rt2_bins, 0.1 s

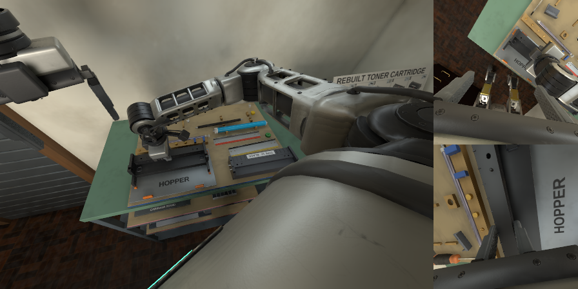R 452 -92 66, 18 -11 -98, -89 41 -21, 29. L 402 38 317, 0 0 -100, 0 -100 0, 110. Base. Head -38 51. Camera 100 -46 498, 50 -38 -78, -61 -79 0

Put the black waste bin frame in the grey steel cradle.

0 129 128 128 127 129 128 255 128 128 128 128 128 128 0 128 128 128 128 128
